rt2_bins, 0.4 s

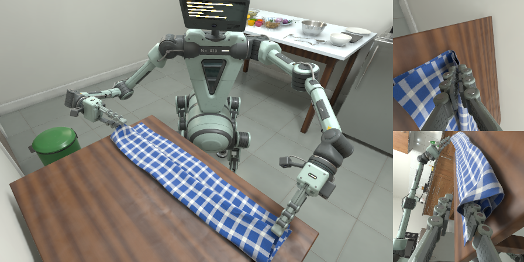R 489 -365 813, 44 88 -17, 4 -21 -98, 22. L 896 115 833, 57 -59 -57, 40 -41 82, 2. Camera 1164 -86 1339, -77 1 -63, -1 100 2

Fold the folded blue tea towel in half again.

0 129 133 125 130 132 183 208 128 128 128 128 128 128 255
